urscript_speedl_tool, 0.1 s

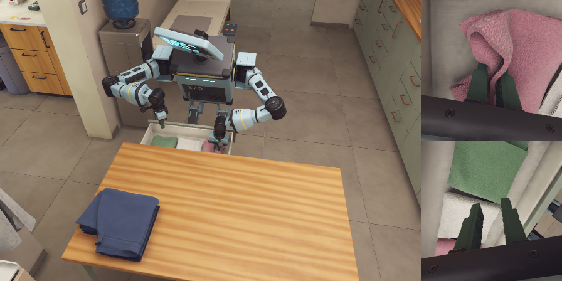R -284 1168 1349, 1 100 8, -41 -7 91, 24. L 33 1325 1292, -10 100 0, -98 -9 18, 11. Base. Camera 2033, 0 69 72, 100 0 0

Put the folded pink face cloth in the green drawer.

speedl(in_tool([0.000, 0.000, 0.000, 0.00, 0.00, 0.00]), a=5) # right
rq_move(200) # right
speedl(in_tool([-0.003, -0.004, 0.002, 0.02, -0.03, 0.00]), a=5) # left
rq_move(237) # left
set_base([0.000, 0.000, 0.00])
